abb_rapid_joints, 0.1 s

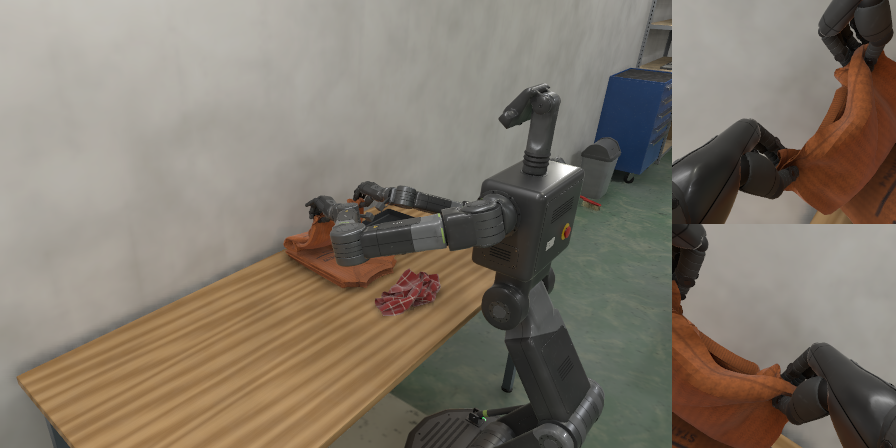R joints 43 16 -47 86 -19 -52 56, 665 -81 210, 66 -2 -75, 75 6 66, 1, tips 14 34 124, 22 50 126, 3 49 127, -13 48 122, -28 49 109. L joints 72 36 -88 87 -3 -35 70, 668 117 215, 65 -2 -76, -68 43 -60, 0, tips 22 -37 123, 21 -55 127, 5 -48 126, -12 -47 122, -28 -87 110. Torso joints 365. Base. Camera -495 1320 992, 60 -67 -43, -74 -67 2
T_ROB_R: MoveAbsJ [43.2,15.9,-46.9,86.2,-19.2,-51.5,55.8], vmax, fine, tool0;
T_ROB_R: g_MoveTo 1.1;
T_ROB_R: Set_thumb [14.0,33.6,124.3];
T_ROB_R: Set_index [22.0,50.1,125.6];
T_ROB_R: Set_middle [3.2,49.4,126.6];
T_ROB_R: Set_ring [-13.0,47.5,121.6];
T_ROB_R: Set_little [-27.9,49.5,109.2];
T_ROB_L: MoveAbsJ [72.1,36.1,-88.3,87.1,-3.4,-35.1,70.4], vmax, fine, tool0;
T_ROB_L: g_MoveTo 0.0;
T_ROB_L: Set_thumb [21.6,-37.1,123.5];
T_ROB_L: Set_index [21.3,-55.1,126.8];
T_ROB_L: Set_middle [5.4,-48.3,126.0];
T_ROB_L: Set_ring [-12.0,-47.2,121.9];
T_ROB_L: Set_little [-27.6,-87.2,109.8];
Set_torso [365.3];
Set_base [0.0,0.0,0.0];

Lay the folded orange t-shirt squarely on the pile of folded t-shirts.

T_ROB_R: MoveAbsJ [40.5,16.4,-46.8,88.3,-20.7,-51.9,56.8], vmax, fine, tool0;
T_ROB_R: g_MoveTo 0.0;
T_ROB_R: Set_thumb [20.4,73.7,103.6];
T_ROB_R: Set_index [18.7,27.9,114.6];
T_ROB_R: Set_middle [5.4,35.8,118.9];
T_ROB_R: Set_ring [-12.7,47.5,121.2];
T_ROB_R: Set_little [-27.8,50.2,109.2];
T_ROB_L: MoveAbsJ [69.6,36.9,-87.6,89.0,-5.6,-36.2,71.3], vmax, fine, tool0;
T_ROB_L: Set_thumb [20.0,-72.0,104.9];
T_ROB_L: Set_index [18.7,-29.3,114.2];
T_ROB_L: Set_middle [4.9,-36.6,119.2];
T_ROB_L: Set_ring [-12.1,-47.8,121.6];
T_ROB_L: Set_little [-27.5,-88.8,109.0];
Set_base [0.0,-0.1,0.0];
